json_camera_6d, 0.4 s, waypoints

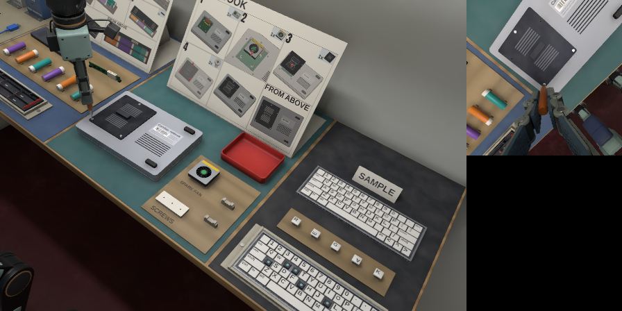R -345 -144 954, -9 68 72, 35 70 -62, 11. Base. Camera 739, 9 -68 -73
{"arm": {"position": [-0.345, -0.144, 0.954], "rotation": [0.931, -0.199, 0.306, 0.353, 0.701, -0.620], "gripper": 0.011}, "base": [0.000, 0.000, 0.000]}

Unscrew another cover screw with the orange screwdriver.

{"arm": {"position": [-0.343, -0.140, 0.956], "rotation": [0.236, -0.691, 0.683, 0.968, 0.230, -0.102], "gripper": 0.006}, "base": [0.000, 0.000, 0.000]}
